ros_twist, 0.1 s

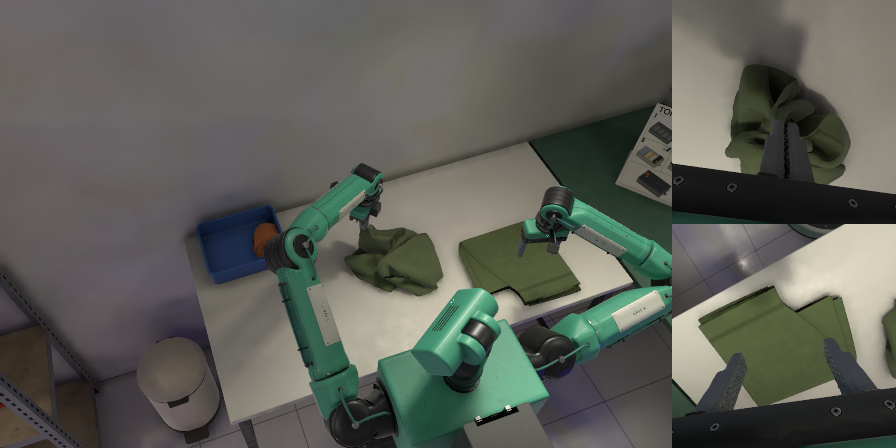R 362 -405 243, 0 -1 -100, 26 96 -1, 77. L 654 -7 171, 0 0 -100, 69 -72 0, 2. Base. Camera -357 417 1650, 57 -19 -80, -32 -95 -1

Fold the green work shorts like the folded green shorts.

right_twist: {linear: {x: 0.000, y: 0.000, z: 0.000}, angular: {x: 0.00, y: 0.00, z: 0.00}}
right_gripper: {position: 0.077}
left_twist: {linear: {x: -0.012, y: -0.012, z: 0.068}, angular: {x: -0.02, y: -0.11, z: 0.25}}
left_gripper: {position: 0.000}
cmd_vel: {linear: {x: 0.000, y: 0.000}, angular: {z: 0.00}}
